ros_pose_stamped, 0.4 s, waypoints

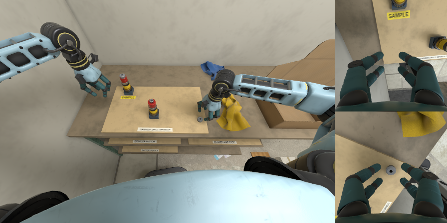R 392 -254 81, 0 0 -100, -97 -25 0, 41, tips 18 -29 130, 19 29 131, -19 28 131, -19 -28 131. L 508 238 206, 0 -1 -100, -26 -96 1, 31, tips 19 23 131, 19 -24 131, -19 -24 131, -19 24 131. Base. Camera 122 -10 588, 52 -8 -85, -15 -99 0
right_pose: {position: {x: 0.3919, y: -0.2543, z: 0.0807}, orientation: {x: 0.792, y: -0.611, z: -0.002, w: 0.000}}
right_gripper: {position: 0.0413}
right_thumb: {thumb_x: 0.0185, thumb_y: -0.0288, thumb_z: 0.1303}
right_index: {index_x: 0.0186, index_y: 0.0287, index_z: 0.1306}
right_middle: {middle_x: -0.0186, middle_y: 0.0284, middle_z: 0.1308}
right_ring: {ring_x: -0.0186, ring_y: -0.0280, ring_z: 0.1305}
left_pose: {position: {x: 0.5084, y: 0.2378, z: 0.2055}, orientation: {x: 0.991, y: -0.132, z: -0.001, w: 0.004}}
left_gripper: {position: 0.0310}
left_thumb: {thumb_x: 0.0186, thumb_y: 0.0234, thumb_z: 0.1310}
left_index: {index_x: 0.0186, index_y: -0.0238, index_z: 0.1313}
left_middle: {middle_x: -0.0186, middle_y: -0.0235, middle_z: 0.1309}
left_ring: {ring_x: -0.0186, ring_y: 0.0236, ring_z: 0.1312}
base: {forward: 0.0000, left: 0.0000, turn_left: 0.000}

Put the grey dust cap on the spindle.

right_pose: {position: {x: 0.3927, y: -0.2552, z: 0.0328}, orientation: {x: 0.794, y: -0.607, z: 0.000, w: -0.001}}
right_gripper: {position: 0.0411}
right_thumb: {thumb_x: 0.0185, thumb_y: -0.0289, thumb_z: 0.1304}
right_middle: {middle_x: -0.0186, middle_y: 0.0286, middle_z: 0.1308}
right_ring: {ring_x: -0.0186, ring_y: -0.0282, ring_z: 0.1305}
left_pose: {position: {x: 0.5094, y: 0.2399, z: 0.2057}, orientation: {x: 0.991, y: -0.132, z: -0.001, w: 0.000}}
left_gripper: {position: 0.0311}
left_thumb: {thumb_x: 0.0186, thumb_y: 0.0235, thumb_z: 0.1309}
left_index: {index_x: 0.0186, index_y: -0.0239, index_z: 0.1312}
left_middle: {middle_x: -0.0186, middle_y: -0.0236, middle_z: 0.1308}
left_ring: {ring_x: -0.0186, ring_y: 0.0236, ring_z: 0.1311}
